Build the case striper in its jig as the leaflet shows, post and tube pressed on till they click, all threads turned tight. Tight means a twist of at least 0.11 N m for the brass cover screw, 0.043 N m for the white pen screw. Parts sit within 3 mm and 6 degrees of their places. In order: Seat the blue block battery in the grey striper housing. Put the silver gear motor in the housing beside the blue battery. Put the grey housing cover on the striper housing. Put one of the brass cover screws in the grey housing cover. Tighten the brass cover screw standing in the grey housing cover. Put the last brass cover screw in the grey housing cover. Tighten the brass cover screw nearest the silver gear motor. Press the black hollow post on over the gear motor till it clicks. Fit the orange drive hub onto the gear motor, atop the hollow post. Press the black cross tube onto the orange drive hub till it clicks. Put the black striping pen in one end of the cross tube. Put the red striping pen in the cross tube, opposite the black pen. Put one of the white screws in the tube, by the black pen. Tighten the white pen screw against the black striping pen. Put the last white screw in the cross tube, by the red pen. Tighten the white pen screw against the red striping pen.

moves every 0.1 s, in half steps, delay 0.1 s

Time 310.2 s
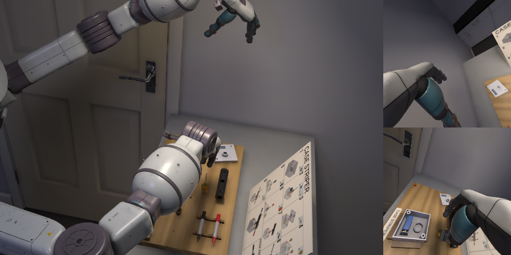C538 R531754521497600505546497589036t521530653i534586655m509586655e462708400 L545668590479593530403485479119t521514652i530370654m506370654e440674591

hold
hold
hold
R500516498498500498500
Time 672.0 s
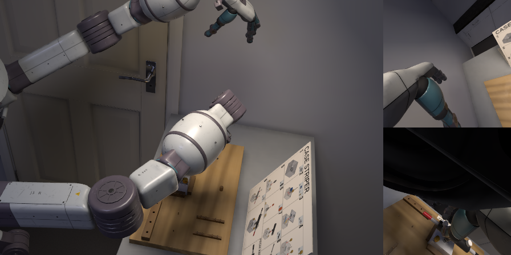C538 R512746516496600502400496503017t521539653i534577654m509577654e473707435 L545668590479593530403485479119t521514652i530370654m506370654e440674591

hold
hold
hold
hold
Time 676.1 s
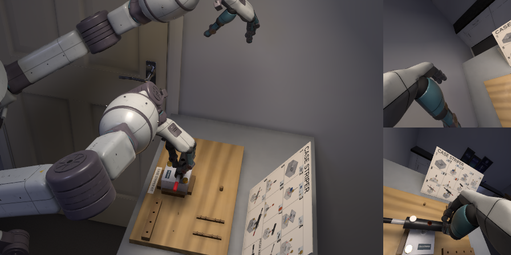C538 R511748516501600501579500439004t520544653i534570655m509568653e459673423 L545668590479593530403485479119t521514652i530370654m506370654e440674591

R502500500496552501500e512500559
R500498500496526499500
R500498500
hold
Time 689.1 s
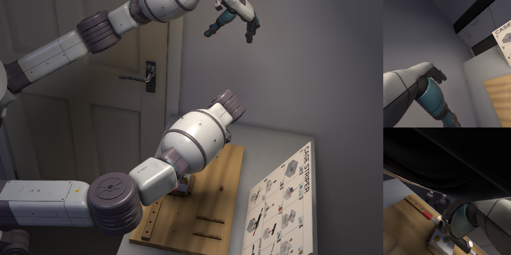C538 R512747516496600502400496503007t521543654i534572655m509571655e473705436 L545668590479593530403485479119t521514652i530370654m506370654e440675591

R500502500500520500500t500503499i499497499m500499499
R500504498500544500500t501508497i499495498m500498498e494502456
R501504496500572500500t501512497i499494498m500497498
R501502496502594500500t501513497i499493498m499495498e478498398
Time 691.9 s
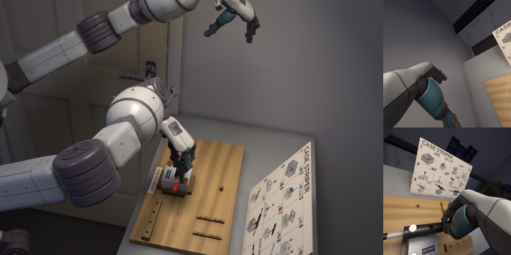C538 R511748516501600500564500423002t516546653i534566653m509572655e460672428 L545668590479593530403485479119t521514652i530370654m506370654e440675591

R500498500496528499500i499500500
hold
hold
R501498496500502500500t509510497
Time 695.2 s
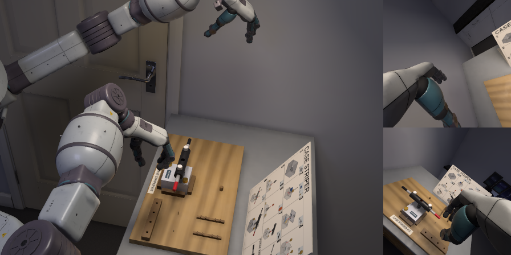C538 R489728498500600502600500498032t521532654i533584655m509585654e446686383 L545668590479593530403485479119t521514652i530370654m506370654e440675591

hold
hold
hold
hold
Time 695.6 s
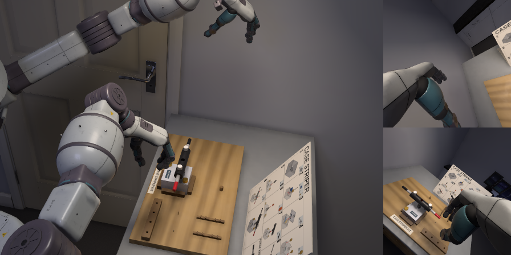C538 R489728497499600501600501498032t521532654i533584655m509585654e446686384 L545668590479593530403485479119t521514652i530370654m506370654e440675591

hold
hold
hold
hold
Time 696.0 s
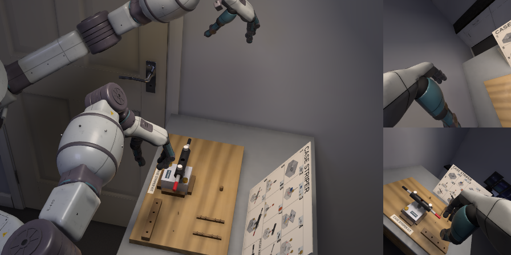C538 R489728498499600501600501498032t521532654i533584655m509585654e446686384 L545668590479593530403485479119t521514652i530370654m506370654e440675591

hold
hold
hold
hold
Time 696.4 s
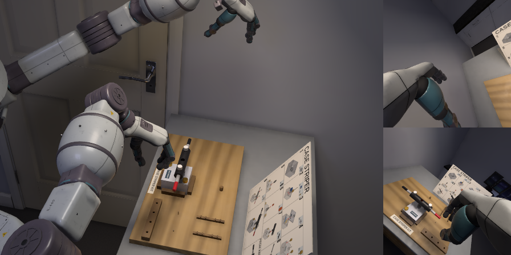C538 R489728498499600501600501498032t521532654i533584655m509585654e446686384 L545668590479593530403485479119t521514652i530370654m506370654e440675591

done
